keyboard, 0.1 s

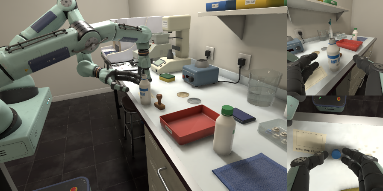R -13 373 999, 0 100 0, -32 0 95, 40, tips 0 -32 177, 15 30 178, -15 30 178. L -78 301 826, 89 24 -40, -41 0 -91, 106, tips 0 66 177, 15 -63 178, -15 -63 178. Camera 401, -3 41 91, 100 6 0

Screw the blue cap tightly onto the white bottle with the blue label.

R> f2 x9 thumb 0 2 0 index 0 -1 0 middle 0 -1 0 L> x1
